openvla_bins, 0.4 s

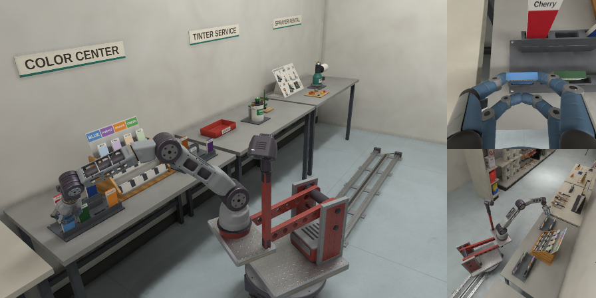R -666 293 1391, -38 64 66, 62 -35 70, 43, tips 19 -28 146, 18 31 146, -18 5 139, -18 -5 139. Base. Camera 903, -6 -91 -41

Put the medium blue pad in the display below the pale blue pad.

120 90 128 128 128 128 57 128 130 127 128 127 127 128 129 130 128 127 131 128 128 128
